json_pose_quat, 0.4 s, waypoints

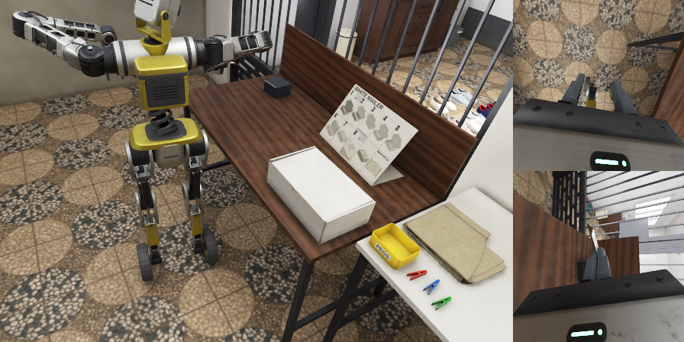R 449 -418 1000, 69 -67 -29, 21 -20 96, 0. L 343 152 1022, 18 0 -98, 1 -100 0, 50. Base. Camera -1319 181 1824, 69 -33 -64, -37 -93 8
{"right": {"position": [0.449, -0.418, 1.000], "rotation": [0.550, 0.739, 0.314, 0.231], "gripper": 0.000}, "left": {"position": [0.343, 0.152, 1.022], "rotation": [0.000, 0.996, 0.006, 0.088], "gripper": 0.050}, "base": [0.000, 0.000, 0.000]}

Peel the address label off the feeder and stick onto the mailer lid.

{"right": {"position": [0.469, -0.330, 1.016], "rotation": [0.509, 0.704, 0.404, 0.287]}}
